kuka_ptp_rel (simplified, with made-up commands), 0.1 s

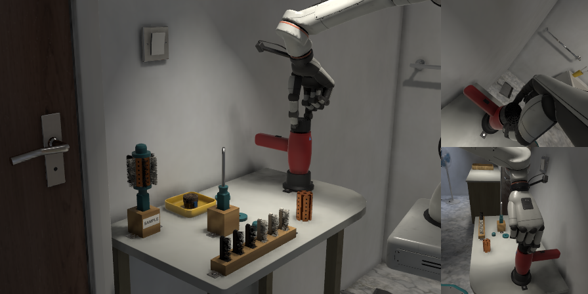R joints 7 6 105 -56 84 74, 545 -163 208, 2 12 -99, -7 -99 -12, 33, tips 22 29 176, 22 103 178, 9 64 89, -14 60 80, -31 59 72. Torso joints 402. Camera -81 1274 546, 52 -82 -26, -85 -53 0

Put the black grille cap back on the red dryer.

PTP_REL {A1 0.34, A2 3.32, A3 -4.23, A4 -1.16, A5 8.29, A6 6.16}
GRIP(17.9)
